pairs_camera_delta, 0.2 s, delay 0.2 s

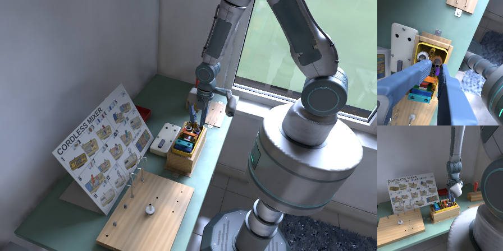R 51 -14 1130, -8 75 65, 94 27 -20, 20. Base. Camera 1661, 10 -75 -66

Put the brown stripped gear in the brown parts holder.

position x=-2 y=+15 z=+12 | base forward=+0 left=+0 turn_left=+0.0
